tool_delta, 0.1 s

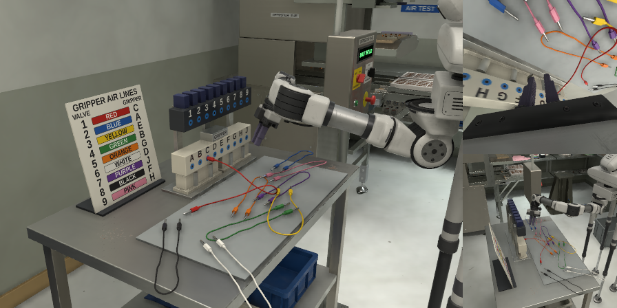R 89 509 1472, -41 91 -11, 28 1 -96, 18. Base. Camera 652, 0 35 93, 100 0 0

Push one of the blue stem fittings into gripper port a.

R549476488484501465499 B500500500
